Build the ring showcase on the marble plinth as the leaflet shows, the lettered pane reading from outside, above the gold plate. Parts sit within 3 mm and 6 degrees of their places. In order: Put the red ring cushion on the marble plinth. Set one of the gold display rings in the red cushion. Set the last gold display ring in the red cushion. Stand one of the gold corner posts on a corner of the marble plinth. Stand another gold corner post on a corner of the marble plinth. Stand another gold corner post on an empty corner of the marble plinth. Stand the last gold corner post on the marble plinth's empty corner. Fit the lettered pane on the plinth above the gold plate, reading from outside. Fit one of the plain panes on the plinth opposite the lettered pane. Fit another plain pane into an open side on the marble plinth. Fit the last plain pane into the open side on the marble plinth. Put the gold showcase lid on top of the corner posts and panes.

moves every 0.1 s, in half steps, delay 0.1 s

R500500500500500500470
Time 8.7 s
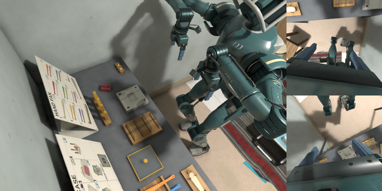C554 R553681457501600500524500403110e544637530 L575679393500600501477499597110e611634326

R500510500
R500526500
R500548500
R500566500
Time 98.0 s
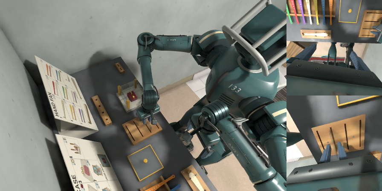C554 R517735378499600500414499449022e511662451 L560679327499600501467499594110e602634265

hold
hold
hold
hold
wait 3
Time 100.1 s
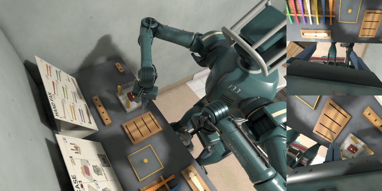C554 R511707391500600500406500534002e515649466 L560679327499600501467499594110e602635265

R475488557500570500500
R473494559501570499500
R473498559501566499500e521496551
R473506556500550500500
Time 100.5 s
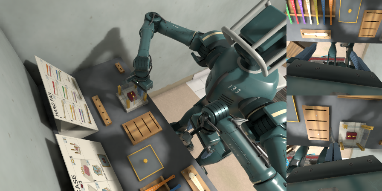C554 R505705404501600500436500577002e519648478 L560679327499600501467499594110e602635265

R478512549500534500500
R485520531500516500500
R493522513
R498514504501500501500
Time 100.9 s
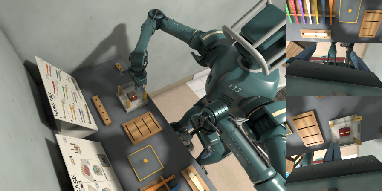C554 R502709411501600500448500586002e522650484 L560679327499600501467499594110e602634265

hold
hold
hold
R499506499500500497500
R499512499
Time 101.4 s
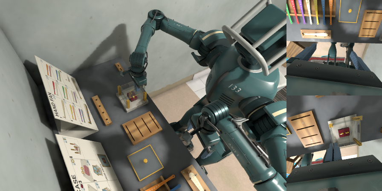C554 R502709411500600500449500586002e522651483 L560679327499600501467499594110e602634265

R499516499
R499514499
hold
hold
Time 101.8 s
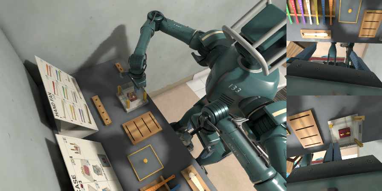C554 R502712411502600500449500586002e522652483 L560679327499600501467499594110e602634265

hold
R500516500
R500532500
R500544500
